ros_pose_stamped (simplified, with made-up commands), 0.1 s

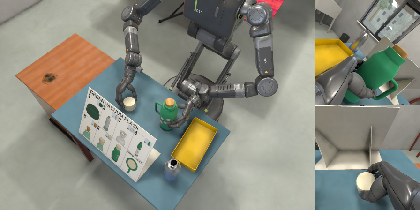R 566 -106 801, 20 54 -82, 94 -34 0, 57, tips 15 12 125, 22 84 125, 4 84 126, -12 77 122, -28 79 109. L 520 113 841, 69 -70 -18, -71 -70 0, 75, tips 15 -3 125, 21 -93 125, 4 -94 125, -12 -95 121, -27 -92 108. Base. Camera 1032 419 1926, -42 -30 -86, -62 79 2
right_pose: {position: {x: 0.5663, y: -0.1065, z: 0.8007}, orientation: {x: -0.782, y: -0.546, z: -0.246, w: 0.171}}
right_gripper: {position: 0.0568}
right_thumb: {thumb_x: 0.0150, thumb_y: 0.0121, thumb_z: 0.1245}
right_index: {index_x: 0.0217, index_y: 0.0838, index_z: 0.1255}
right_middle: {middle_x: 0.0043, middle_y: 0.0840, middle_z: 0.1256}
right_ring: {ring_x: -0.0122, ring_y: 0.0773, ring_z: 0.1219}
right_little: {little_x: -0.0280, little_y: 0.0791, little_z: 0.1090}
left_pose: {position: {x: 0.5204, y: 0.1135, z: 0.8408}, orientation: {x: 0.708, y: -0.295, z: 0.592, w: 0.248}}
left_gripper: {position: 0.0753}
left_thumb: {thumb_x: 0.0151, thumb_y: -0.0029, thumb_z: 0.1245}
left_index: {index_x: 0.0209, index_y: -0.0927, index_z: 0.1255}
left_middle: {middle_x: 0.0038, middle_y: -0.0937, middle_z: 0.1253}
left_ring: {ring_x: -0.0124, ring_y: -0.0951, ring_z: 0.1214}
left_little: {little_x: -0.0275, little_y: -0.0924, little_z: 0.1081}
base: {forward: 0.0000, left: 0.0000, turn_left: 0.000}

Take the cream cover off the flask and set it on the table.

right_pose: {position: {x: 0.5675, y: -0.1086, z: 0.7846}, orientation: {x: -0.783, y: -0.545, z: -0.246, w: 0.171}}
right_gripper: {position: 0.0416}
right_thumb: {thumb_x: 0.0166, thumb_y: 0.0492, thumb_z: 0.1146}
right_index: {index_x: 0.0200, index_y: 0.0602, index_z: 0.1215}
right_middle: {middle_x: 0.0047, middle_y: 0.0698, middle_z: 0.1231}
right_ring: {ring_x: -0.0119, ring_y: 0.0747, ring_z: 0.1217}
right_little: {little_x: -0.0279, little_y: 0.0790, little_z: 0.1090}
left_pose: {position: {x: 0.5202, y: 0.1132, z: 0.8408}, orientation: {x: 0.708, y: -0.293, z: 0.592, w: 0.250}}
left_gripper: {position: 0.0608}
left_thumb: {thumb_x: 0.0166, thumb_y: -0.0478, thumb_z: 0.1167}
left_index: {index_x: 0.0208, index_y: -0.0671, index_z: 0.1246}
left_middle: {middle_x: 0.0039, middle_y: -0.0800, middle_z: 0.1243}
left_ring: {ring_x: -0.0117, ring_y: -0.0879, ring_z: 0.1217}
left_little: {little_x: -0.0273, little_y: -0.0909, little_z: 0.1086}
base: {forward: 0.0001, left: -0.0001, turn_left: 0.000}
